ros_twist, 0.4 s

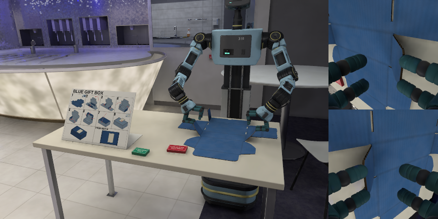R 546 -139 69, 1 59 -81, 1 81 59, 34, tips 19 -25 109, 19 26 110, -19 26 111, -19 -25 109. L 551 148 68, 0 -59 -81, 1 81 -59, 35, tips 19 25 110, 19 -26 110, -19 -26 110, -19 26 110. Base. Camera 1901 186 612, -88 -35 -32, -35 94 -4

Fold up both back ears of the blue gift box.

right_twist: {linear: {x: 0.001, y: 0.143, z: -0.034}, angular: {x: 0.00, y: 0.00, z: 0.00}}
right_gripper: {position: 0.038}
right_thumb: {thumb_x: 0.000, thumb_y: -0.003, thumb_z: 0.002}
right_index: {index_x: 0.000, index_y: 0.002, index_z: 0.003}
right_middle: {middle_x: 0.000, middle_y: 0.000, middle_z: 0.000}
right_ring: {ring_x: 0.000, ring_y: -0.002, ring_z: 0.003}
left_twist: {linear: {x: -0.002, y: -0.146, z: -0.033}, angular: {x: 0.00, y: 0.00, z: 0.00}}
left_gripper: {position: 0.037}
left_thumb: {thumb_x: 0.000, thumb_y: 0.000, thumb_z: 0.000}
left_index: {index_x: 0.000, index_y: 0.000, index_z: 0.000}
left_middle: {middle_x: 0.000, middle_y: 0.000, middle_z: 0.000}
left_ring: {ring_x: 0.000, ring_y: 0.000, ring_z: 0.000}
cmd_vel: {linear: {x: 0.000, y: 0.000}, angular: {z: 0.000}}
